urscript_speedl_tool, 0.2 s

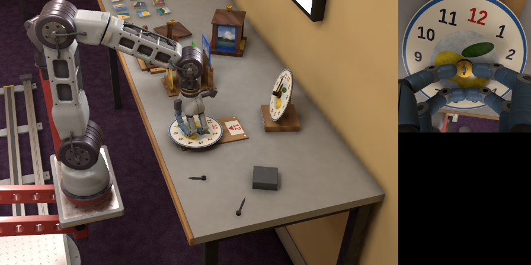R -17 1104 1380, 0 100 0, 50 0 -87, 18, tips 18 -17 131, 18 17 131, -18 6 127, -18 -5 127. Camera 1132, 1 63 78, 100 -1 0

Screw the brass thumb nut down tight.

speedl(in_tool([0.005, -0.015, 0.000, 0.01, 0.03, 0.89]), a=5)
rq_move(249)
set_thumb([0.000, 0.000, 0.000])
set_index([0.000, 0.000, 0.000])
set_middle([0.000, 0.000, 0.000])
set_ring([0.000, 0.000, 0.000])
